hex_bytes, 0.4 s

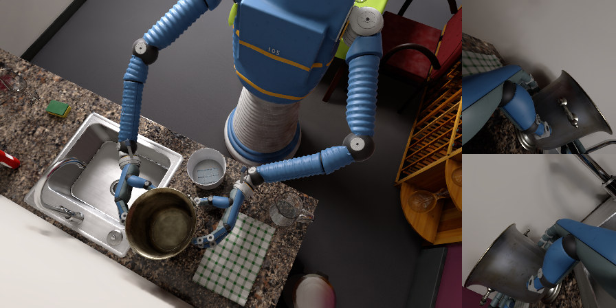R -316 1188 226, 79 3 -61, -61 0 -79, 114, tips 27 7 198, 37 147 200, 7 147 199, -22 144 193. L -136 1184 182, -98 4 -19, -19 0 98, 114, tips 27 -8 199, 37 -147 200, 7 -148 200, -22 -144 194. Camera 2220, 0 93 37, 100 -1 0

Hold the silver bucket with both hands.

7FC80480780180080038A8007BB7F67FF8257F58008228008018348007BB7F980B8018008003748028538027FD7E27FB7FF7F07F88007C0800
